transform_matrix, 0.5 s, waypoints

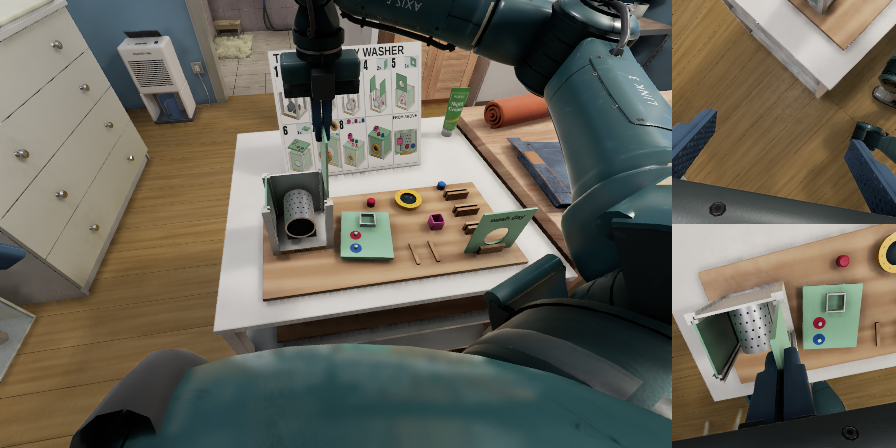R 497 -232 255, 0 0 -100, -35 -94 0, 3. L 412 154 338, 26 -25 -93, -96 -19 -22, 110. Base. Head -29 49. Camera 98 -38 524, 57 -32 -75, -48 -88 0
right matrix: 0.938 -0.347 -0.002 0.497 -0.346 -0.938 0.003 -0.232 -0.002 -0.002 -1.000 0.255; gripper: 0.003
left matrix: 0.125 -0.956 0.265 0.412 -0.947 -0.195 -0.255 0.154 0.295 -0.219 -0.930 0.338; gripper: 0.110
base: 0.000 0.000 0.000
head: -0.505 0.854

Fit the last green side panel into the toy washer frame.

right matrix: 0.938 -0.346 -0.002 0.497 -0.346 -0.938 0.003 -0.232 -0.002 -0.002 -1.000 0.245; gripper: 0.000
left matrix: 0.125 -0.956 0.265 0.412 -0.947 -0.195 -0.255 0.154 0.295 -0.219 -0.930 0.339
